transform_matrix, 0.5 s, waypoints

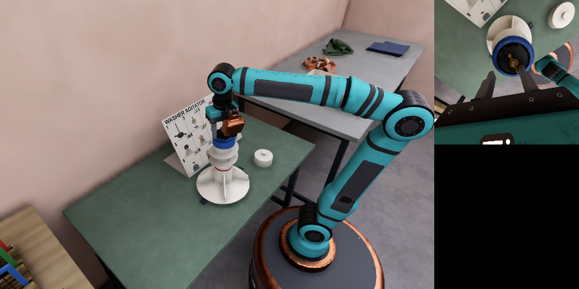R 470 130 318, 0 0 -100, -51 -86 0, 50. Base. Camera 28 799 921, 44 -63 -64, -82 -57 0
matrix: 0.861 -0.508 0.003 0.470 -0.508 -0.862 -0.002 0.130 0.004 0.000 -1.000 0.318; gripper: 0.050
base: 0.000 0.000 0.000

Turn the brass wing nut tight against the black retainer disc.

matrix: 0.939 -0.345 -0.005 0.504 -0.345 -0.939 0.001 0.147 -0.005 0.001 -1.000 0.318
